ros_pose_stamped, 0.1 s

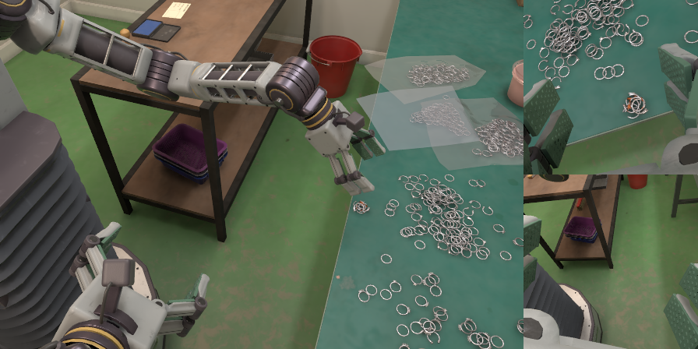R 532 -79 248, -18 86 -47, 91 -4 -42, 112. L 764 306 110, 70 1 -71, -7 -100 -7, 87. Camera 743 -287 700, -21 64 -74, 95 32 0
right_pose: {position: {x: 0.5320, y: -0.0794, z: 0.2477}, orientation: {x: -0.687, y: -0.513, z: -0.215, w: 0.467}}
right_gripper: {position: 0.1119}
left_pose: {position: {x: 0.7635, y: 0.3059, z: 0.1098}, orientation: {x: -0.925, y: 0.045, z: -0.377, w: 0.021}}
left_gripper: {position: 0.0871}

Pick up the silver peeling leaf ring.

right_pose: {position: {x: 0.5318, y: -0.0793, z: 0.2478}, orientation: {x: -0.687, y: -0.513, z: -0.216, w: 0.467}}
left_pose: {position: {x: 0.7782, y: 0.2979, z: 0.0920}, orientation: {x: -0.924, y: 0.045, z: -0.378, w: 0.022}}
